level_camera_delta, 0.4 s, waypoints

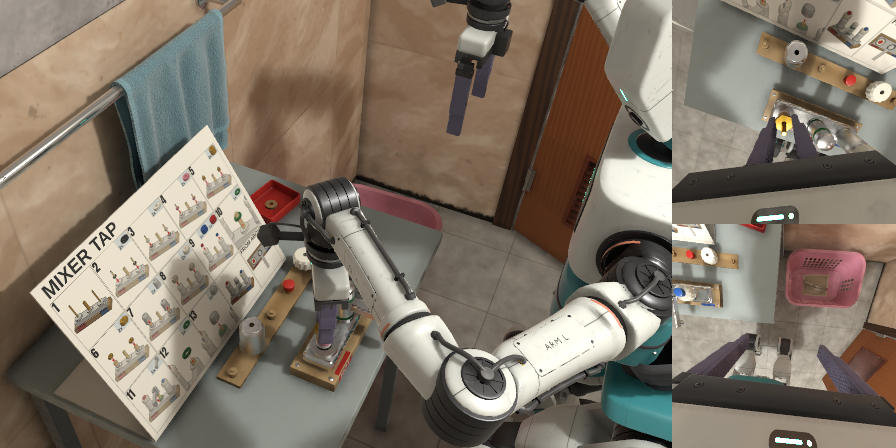R 267 673 1026, 0 100 0, 45 0 89, 128. L 21 844 657, 0 100 0, -10 0 100, 28. Camera 942, 3 69 73, 100 -4 0

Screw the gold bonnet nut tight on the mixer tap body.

R500500500 L499500500499534501472
